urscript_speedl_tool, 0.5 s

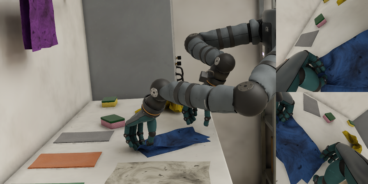R 173 352 1194, 2 100 -1, -76 2 65, 49, tips 15 15 124, 21 79 126, 4 79 125, -13 79 122, -27 81 109. L -8 387 1090, -2 100 2, 62 3 -78, 10, tips 16 -37 122, 20 -61 124, 4 -63 124, -13 -60 122, -27 -62 109. Camera 401, -2 19 98, 100 8 0

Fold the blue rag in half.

speedl(in_tool([0.003, -0.018, 0.063, -0.09, 0.01, 0.22]), a=5) # right
rq_move(126) # right
set_thumb([-0.002, -0.004, 0.000]) # right
set_index([0.000, 0.000, 0.000]) # right
set_middle([0.000, 0.000, 0.000]) # right
set_ring([0.000, 0.000, 0.000]) # right
set_little([0.000, 0.000, 0.000]) # right
speedl(in_tool([0.000, 0.000, 0.000, 0.00, 0.00, 0.00]), a=5) # left
rq_move(207) # left
set_thumb([-0.001, 0.005, 0.002]) # left
set_index([0.000, -0.003, 0.001]) # left
set_middle([0.000, -0.002, 0.001]) # left
set_ring([0.000, 0.002, 0.000]) # left
set_little([0.000, 0.000, 0.000]) # left
